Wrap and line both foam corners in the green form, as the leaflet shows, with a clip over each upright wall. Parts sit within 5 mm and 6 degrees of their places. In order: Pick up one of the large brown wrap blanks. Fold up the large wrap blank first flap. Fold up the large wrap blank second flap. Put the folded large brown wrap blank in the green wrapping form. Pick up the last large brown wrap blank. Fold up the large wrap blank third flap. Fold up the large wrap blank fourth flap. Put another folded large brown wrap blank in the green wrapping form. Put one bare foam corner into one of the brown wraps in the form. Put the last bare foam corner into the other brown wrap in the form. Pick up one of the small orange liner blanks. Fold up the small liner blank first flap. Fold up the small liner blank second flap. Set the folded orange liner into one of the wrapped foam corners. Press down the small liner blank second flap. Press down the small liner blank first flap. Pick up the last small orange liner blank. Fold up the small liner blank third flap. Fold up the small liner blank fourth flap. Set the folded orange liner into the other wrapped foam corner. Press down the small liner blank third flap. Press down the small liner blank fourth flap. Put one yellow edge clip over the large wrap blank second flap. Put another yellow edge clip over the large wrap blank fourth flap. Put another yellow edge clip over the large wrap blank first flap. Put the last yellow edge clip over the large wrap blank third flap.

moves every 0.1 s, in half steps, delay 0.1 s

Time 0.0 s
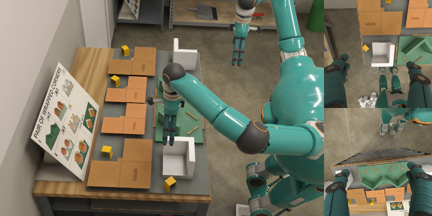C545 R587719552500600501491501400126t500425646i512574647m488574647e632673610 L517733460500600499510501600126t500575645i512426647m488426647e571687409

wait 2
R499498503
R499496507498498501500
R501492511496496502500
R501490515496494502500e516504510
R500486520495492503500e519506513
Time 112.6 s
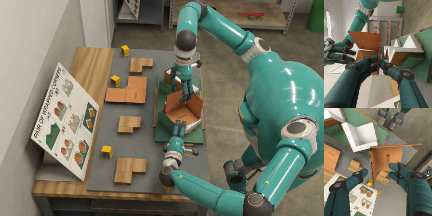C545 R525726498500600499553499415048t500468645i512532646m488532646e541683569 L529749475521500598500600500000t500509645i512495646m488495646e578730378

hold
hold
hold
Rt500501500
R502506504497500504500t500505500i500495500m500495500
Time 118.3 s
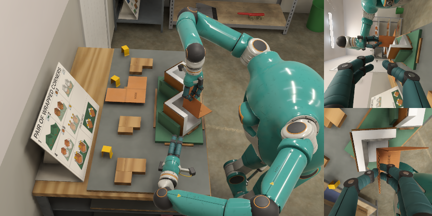C545 R541752516504600503573495568000t500495644i512508646m488508646e537703588 L525749454521500598500600500018t500518645i512483646m488483647e582728376

hold
hold
R498508501
R497516504
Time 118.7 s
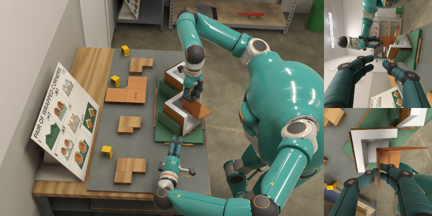C545 R541753516504600504572495569000t500495644i512508646m488508646e537703588 L525749454521500598500600500018t500518645i512483646m488483647e582729376

R494530507498498501500
R493540508497496499500
R493540508498496501500
R493534508498498501500
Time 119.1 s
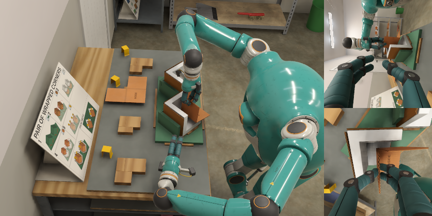C545 R540761518504600503571496571000t500495644i512508646m488508646e536708590 L525749454521500598500600500018t500518645i512483646m488483647e582729376

R493528508
R493524508498500501500
R494518505t500528482i500475486
R495514504499500503500
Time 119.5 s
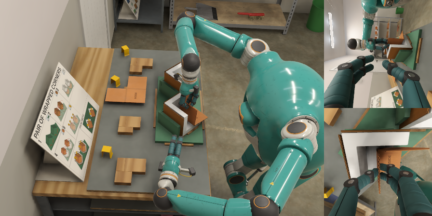C545 R538766519503600502571497571000t500495644i512508646m488508646e537711592 L525749454521500598500600500018t500518645i512483646m488483647e582729376

R496508502
hold
hold
hold
Rt500515492i500487494m500485493 L501500506495500504500t500496500i500505500m500505500
